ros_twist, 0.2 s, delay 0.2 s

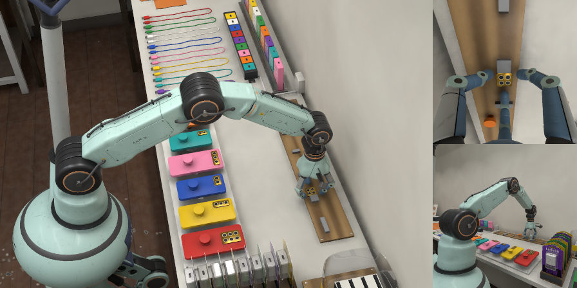R 607 -1 27, 0 0 -100, -88 48 0, 47, tips 0 -32 147, 27 16 146, -27 16 146. Base. Camera 205 -1138 1458, 8 69 -72, 98 -17 -6

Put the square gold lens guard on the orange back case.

twist: {linear: {x: 0.001, y: 0.000, z: -0.006}, angular: {x: 0.00, y: 0.00, z: 0.00}}
gripper: {position: 0.047}
thumb: {thumb_x: 0.000, thumb_y: 0.000, thumb_z: 0.000}
index: {index_x: 0.000, index_y: 0.000, index_z: 0.000}
middle: {middle_x: 0.000, middle_y: 0.000, middle_z: 0.000}
cmd_vel: {linear: {x: 0.000, y: 0.000}, angular: {z: 0.00}}
